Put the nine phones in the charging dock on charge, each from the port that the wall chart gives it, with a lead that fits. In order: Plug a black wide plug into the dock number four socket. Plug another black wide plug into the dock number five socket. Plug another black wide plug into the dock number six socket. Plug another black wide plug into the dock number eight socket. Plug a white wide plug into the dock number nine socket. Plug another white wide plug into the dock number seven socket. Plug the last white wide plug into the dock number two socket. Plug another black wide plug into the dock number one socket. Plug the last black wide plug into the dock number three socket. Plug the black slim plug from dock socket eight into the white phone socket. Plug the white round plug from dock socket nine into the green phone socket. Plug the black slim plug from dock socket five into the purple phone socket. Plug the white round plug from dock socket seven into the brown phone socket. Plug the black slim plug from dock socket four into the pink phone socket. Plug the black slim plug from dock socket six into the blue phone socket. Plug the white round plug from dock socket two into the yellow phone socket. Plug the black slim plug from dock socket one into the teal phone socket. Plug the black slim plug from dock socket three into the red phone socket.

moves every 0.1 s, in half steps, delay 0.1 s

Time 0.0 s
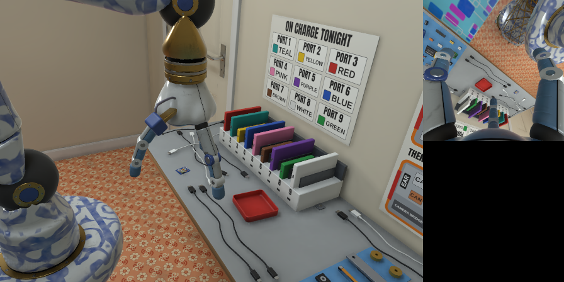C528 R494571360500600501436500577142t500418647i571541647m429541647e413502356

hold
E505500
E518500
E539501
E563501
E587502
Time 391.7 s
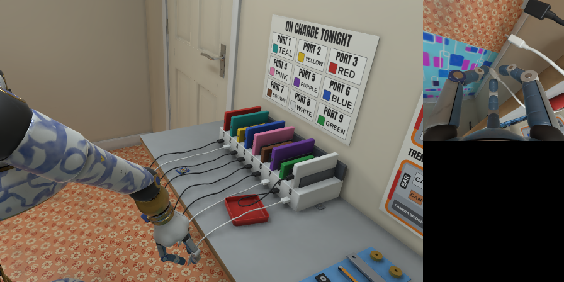C528 R492659393538592507585462536020t500483647i516509647m484509647e432545342

Rt500505500i496497500m504497500
Rt500505500i496497500m504497500
Rt500505500i495498500m505497500
Rt500505500i499500500m501500500
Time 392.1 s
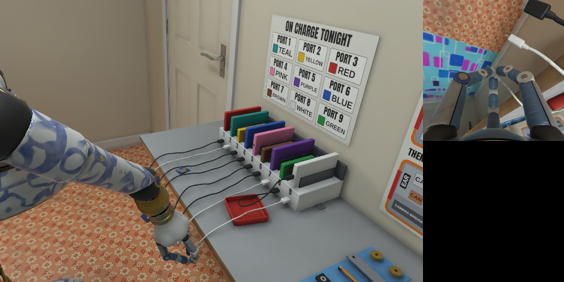C528 R492659393538592507585462536010t500489647i512506647m487507647e432545342

Rt500505500i500501499
Rt500501499i496498498m505498498
Rt500504497i491495496m510495495
Rt500507495i487493493m514492492
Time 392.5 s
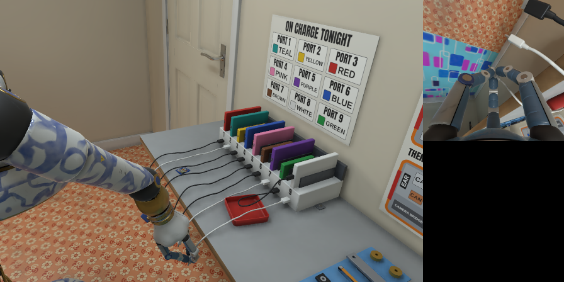C528 R492659393538592507585462536006t500493646i511506647m488507647e432545342

Rt500508496i486493493m515492492
Rt500506496
Ri486495493m514494492
Rt500505497
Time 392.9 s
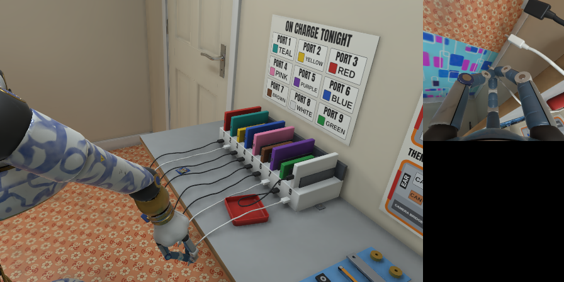C528 R492658393538592507585462536002t500495645i510503646m489505647e432545342

hold
R500498500
R501488498499496504500m515495492
R502476499497490510500i485496492
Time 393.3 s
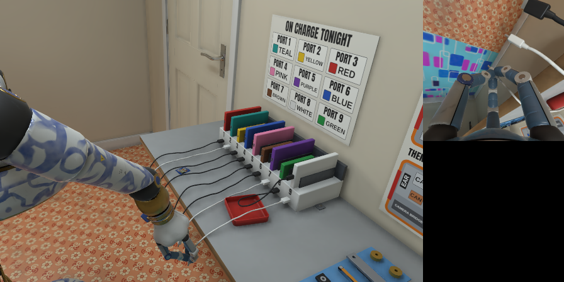C528 R492658393537592507585463537002t500495644i510503646m489504647e432545342

R505462497496484515500
R505452497495480519500e527414555
R509442498492476523500t500504498e518422550
R509436498491474525500i485497492e506448533
